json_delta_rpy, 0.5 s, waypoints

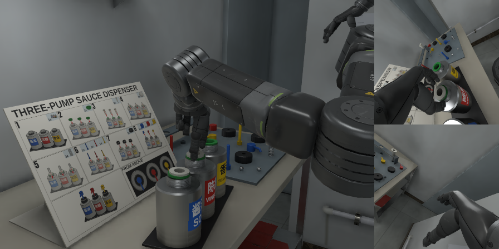R 628 -316 370, 0 0 -100, 83 56 0, 96, tips 15 -12 123, 21 106 124, 4 106 125, -13 107 122, -28 104 102. L 185 508 161, 11 2 -99, -85 52 -8, 50, tips 15 -14 124, 24 -79 126, 7 -79 125, -10 -40 66, -22 -40 59. Base. Camera -482 796 421, 89 -36 -27, -37 -93 0

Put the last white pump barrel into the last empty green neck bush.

{"right": {"position": {"x": -0.2, "y": -0.1, "z": 0.1}, "thumb": {"thumb_x": 0.0, "thumb_y": 0.1, "thumb_z": 0.0}}, "left": {"position": {"x": 61.6, "y": -27.4, "z": 32.9}, "rotation": {"roll": 0.0, "pitch": 0.6, "yaw": 2.5}, "grip": 0.54, "thumb": {"thumb_x": 0.0, "thumb_y": 1.0, "thumb_z": 0.0}, "index": {"index_x": 0.0, "index_y": -1.0, "index_z": 0.0}, "middle": {"middle_x": 0.1, "middle_y": -0.2, "middle_z": 0.0}, "ring": {"ring_x": 0.0, "ring_y": -0.1, "ring_z": -0.5}, "little": {"little_x": 0.6, "little_y": 0.5, "little_z": 0.5}}}
